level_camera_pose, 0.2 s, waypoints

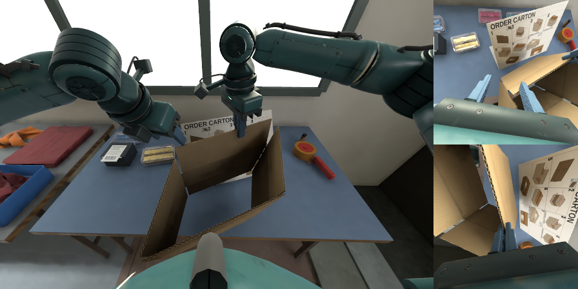R 63 253 343, 10 99 4, -40 1 92, 3. L -116 234 297, 17 87 47, 95 -1 -32, 61. Base. Head -2 41. Camera 618, 0 66 75, 100 0 0
R516563336510599504460501592003 L471558324517587547595499468061 B500500500 E500500

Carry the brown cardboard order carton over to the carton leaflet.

R516563336509600503459501591000 L471559324516587547595499468060 B510467494
